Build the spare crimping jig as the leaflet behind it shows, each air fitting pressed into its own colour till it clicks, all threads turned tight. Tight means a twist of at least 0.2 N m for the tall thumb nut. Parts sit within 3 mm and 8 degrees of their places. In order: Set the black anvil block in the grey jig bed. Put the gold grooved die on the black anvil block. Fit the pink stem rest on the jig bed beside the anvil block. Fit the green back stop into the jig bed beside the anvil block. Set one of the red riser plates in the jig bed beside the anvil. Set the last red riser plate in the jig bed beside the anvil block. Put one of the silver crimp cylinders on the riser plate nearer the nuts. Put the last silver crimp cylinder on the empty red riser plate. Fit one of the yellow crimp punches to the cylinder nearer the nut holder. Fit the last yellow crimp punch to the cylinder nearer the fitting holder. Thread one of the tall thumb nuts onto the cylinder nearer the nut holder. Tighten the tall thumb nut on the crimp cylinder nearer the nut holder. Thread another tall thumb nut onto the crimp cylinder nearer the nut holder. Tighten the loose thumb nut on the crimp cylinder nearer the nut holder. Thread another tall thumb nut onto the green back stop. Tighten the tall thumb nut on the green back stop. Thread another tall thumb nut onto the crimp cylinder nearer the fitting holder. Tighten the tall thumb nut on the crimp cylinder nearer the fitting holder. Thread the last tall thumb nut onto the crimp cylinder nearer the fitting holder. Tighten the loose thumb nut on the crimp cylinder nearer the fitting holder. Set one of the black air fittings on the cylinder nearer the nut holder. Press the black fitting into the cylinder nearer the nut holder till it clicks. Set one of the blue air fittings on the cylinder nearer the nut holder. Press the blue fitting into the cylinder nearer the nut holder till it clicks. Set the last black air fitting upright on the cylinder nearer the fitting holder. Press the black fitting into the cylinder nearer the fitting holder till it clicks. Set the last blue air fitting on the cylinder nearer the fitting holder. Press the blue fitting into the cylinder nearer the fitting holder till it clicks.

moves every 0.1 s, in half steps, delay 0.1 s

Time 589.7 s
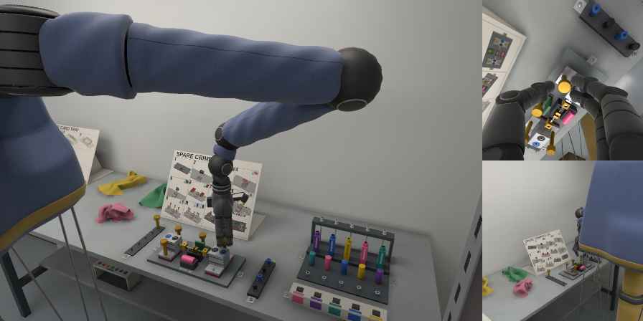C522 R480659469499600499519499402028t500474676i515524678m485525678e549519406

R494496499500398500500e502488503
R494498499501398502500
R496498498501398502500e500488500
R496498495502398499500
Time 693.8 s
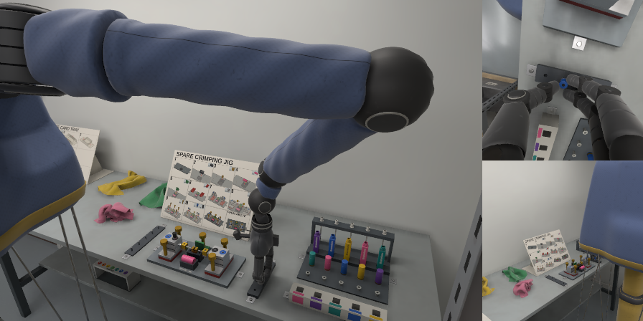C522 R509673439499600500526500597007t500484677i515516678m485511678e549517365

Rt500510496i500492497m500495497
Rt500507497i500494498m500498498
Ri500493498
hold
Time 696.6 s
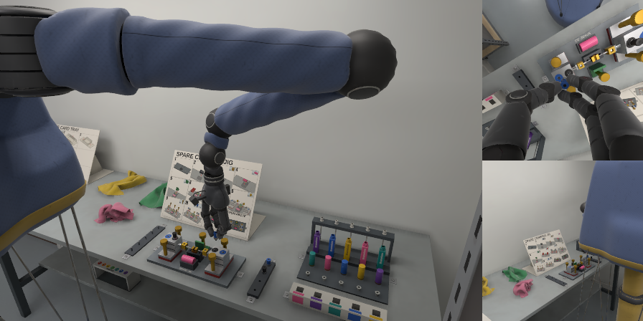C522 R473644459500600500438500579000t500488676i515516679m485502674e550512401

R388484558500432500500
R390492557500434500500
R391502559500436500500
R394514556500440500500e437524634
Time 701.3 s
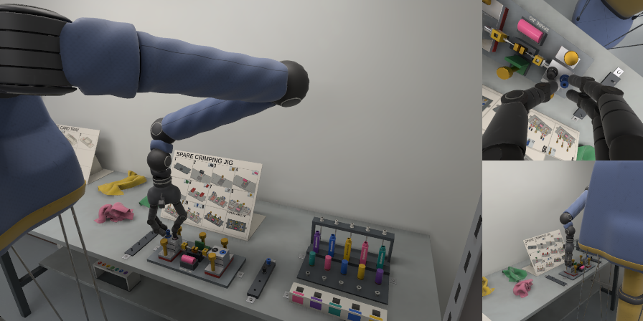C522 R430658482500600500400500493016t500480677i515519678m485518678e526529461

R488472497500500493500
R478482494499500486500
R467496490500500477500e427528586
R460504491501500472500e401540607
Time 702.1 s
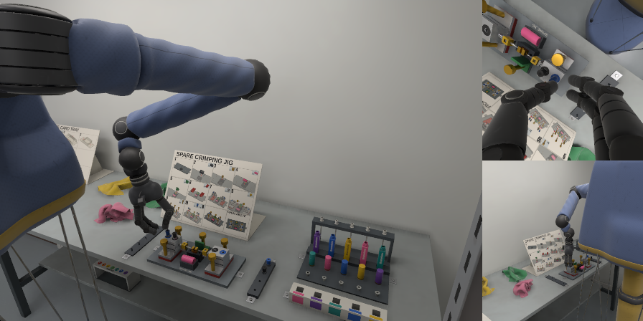C522 R422654480522598501403522492016t500480677i515519678m485518678e501530490

R500514497e489488509
R499516498e492486509
R497520500e494492505
R496522498e498496501
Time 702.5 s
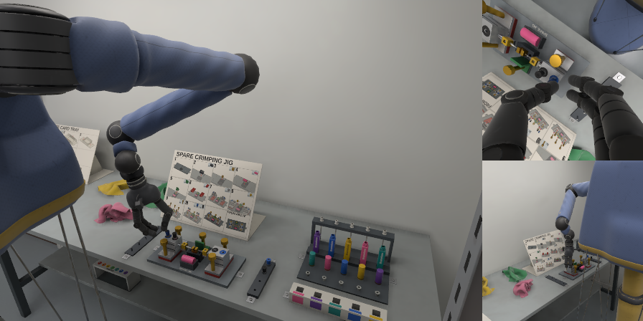C522 R422656480525597502403525492015t500481676i515519678m485518678e495526496

R497522500t500499501e511504491
R497518500e518516481
R500510500t500500502e531520471
R503498500t500500502e548520461
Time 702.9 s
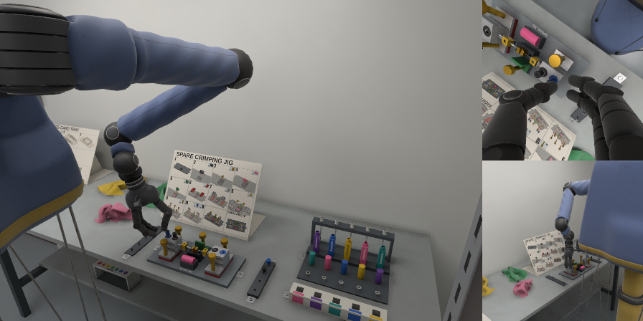C522 R422656480527596502404527492016t500480675i515519678m485518678e492524499

R510486503500500513500e575500440
R517482502499500518500t500499502
R524482505498500524500t500499500
R528486506498502527500t500500499
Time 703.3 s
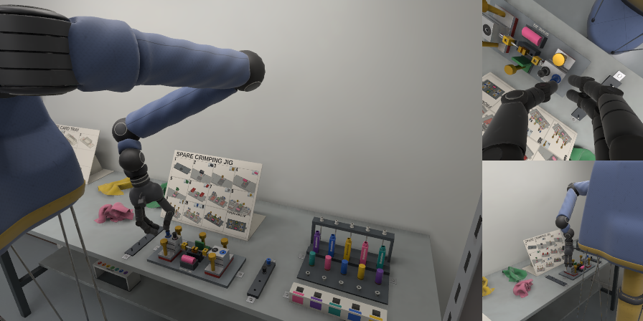C522 R424654481520598501402520492016t500480677i515519678m485518678e502524490

R527492509500502526500
R523500507499500521500
R512510506501500514500
R502518503
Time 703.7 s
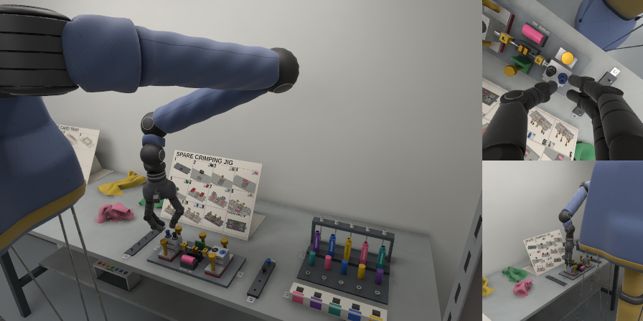C522 R429653482503600499400503493016t500480677i515519678m485518678e522522469

R497522500
R497520500
R499514498500500500500
hold
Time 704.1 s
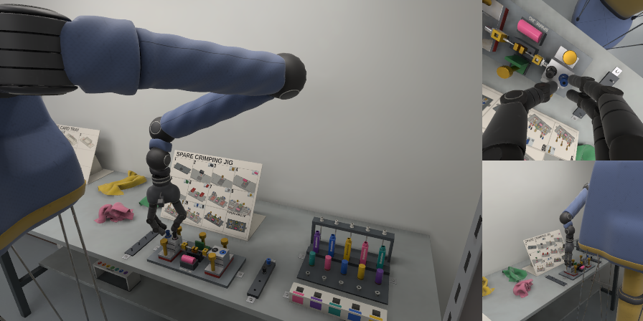C522 R430658483500600499400500493016t500480676i515519678m485518678e525525464

hold
hold
Rt500501500m500499500
Rt500504500m500495500
hold
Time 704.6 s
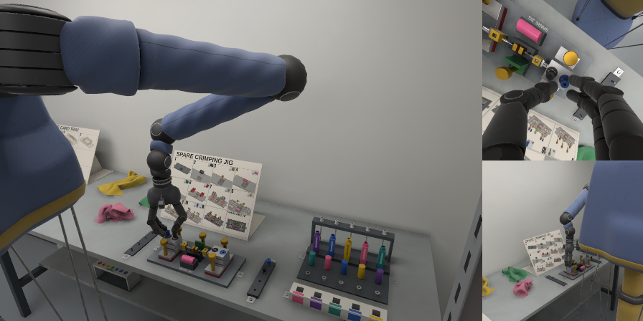C522 R430658482500600499400500493016t500480676i515519678m485518678e525526464

Rt500504500m500495500
Rt500504500m500495500
Rt500504500m500495500
Rt500504500m500495500
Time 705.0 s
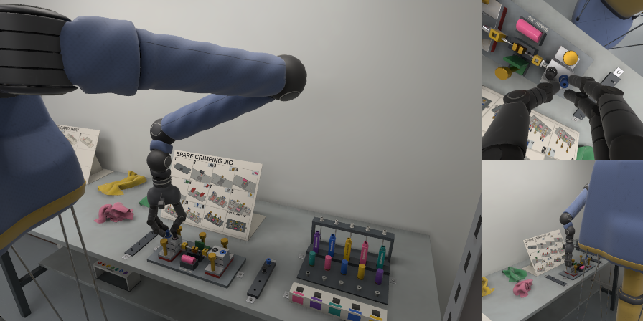C522 R430658482500600499400500493009t500485676i515519678m485513678e525526464

Rt500501500i500498500m500499500
Rt500513494i500489496m500491495
Rt500521489i500481493m500484492
Rt500524487i500480491m500483491
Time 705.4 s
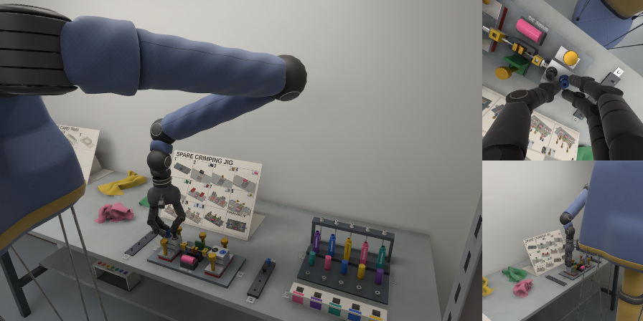C522 R430658482500600499400500493003t500487676i515518678m485508677e525526464

R496496498t500524486i500478490m500487493
R494492499t500527484i500475488m500487492
Rt500529482i500472487m500485491
R494490499
Rt500530482i500471487m500484492
Ri500471486m500485492
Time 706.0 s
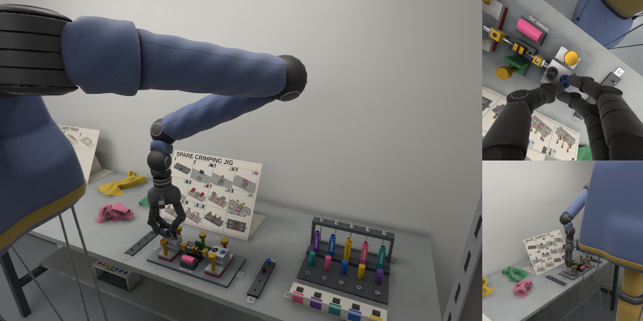C522 R430658482500600499400500493000t500490675i515517678m485499673e525526464

hold
Rm500485491
Rt500528484i500473488m500486492
R494492499t500513494i500487496m500494497
R494494499t500499500i500501500m500501500
Rt500498500i500502500m500502500
Rt500498500i500503500m500503500
Rt500498499i500504499m500504500
R499496498t500494499i500505499m500513502
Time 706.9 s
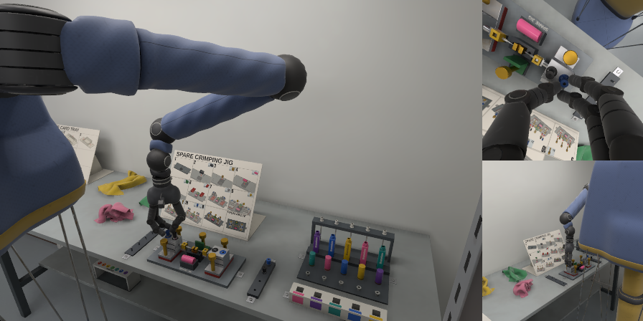C522 R430658482500600499400500493002t500486676i515520678m485501673e525526464

R499482498t500493500i500502500m500515503
R499462498t500493501i500499500m500514504e508470497
R512450493t500497502i500497501m500509503e518460481
R533448484500498500500t500499501m500505502e535454453
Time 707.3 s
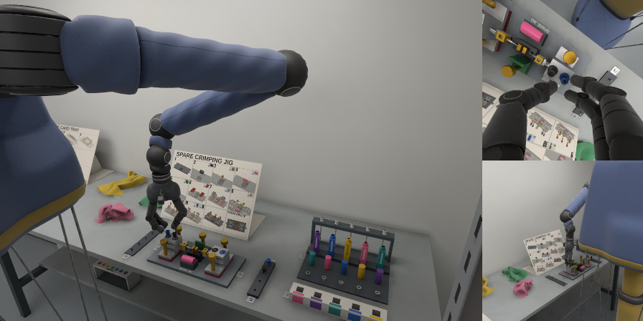C522 R430653482500600500400500493017t500479676i515522678m485516677e526523464

R568458473500496500500m500503501e557456410
R596470461500494500500i500499500e569460374
R611482455499492498500
R619490451499492498500
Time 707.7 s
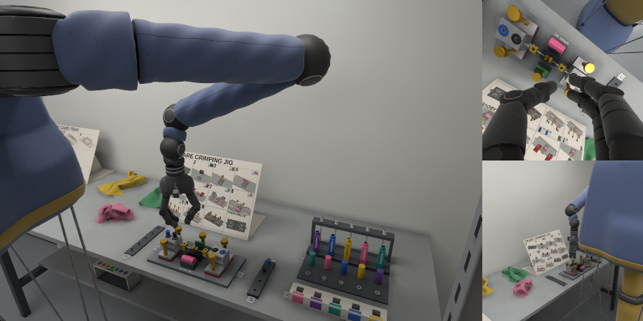C522 R446646476500600500401500490019t500479677i515520678m485519678e536514448

R619496454500492500500e553478336
R619500454500492500500e543480333
R614506455500492497500e533488343
R616510454500492497500e519490351
